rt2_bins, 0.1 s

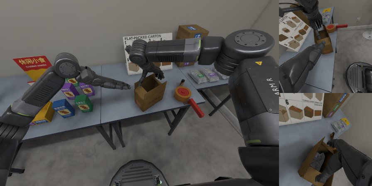R 531 -113 978, -4 8 -100, 53 -85 -9, 96, tips 15 -21 118, 21 115 119, 4 115 120, -12 116 116, -29 113 96. L 403 80 992, -32 -14 -94, -62 78 9, 28, tips 55 -104 74, 26 -140 101, 4 -153 102, -18 -145 97, -40 -123 85. Base. Head -6 46. Camera 96 -8 1373, 66 -7 -75, -11 -99 1

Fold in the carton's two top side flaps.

0 128 128 128 126 126 128 0 128 128 128 128 128 128 128 128 128 128 128 128 128 128 128 128 130 128 126 129 130 180 128 128 128 128 128 128 128 128 128 128 128 128 128 128 128 128 128 128 128 128
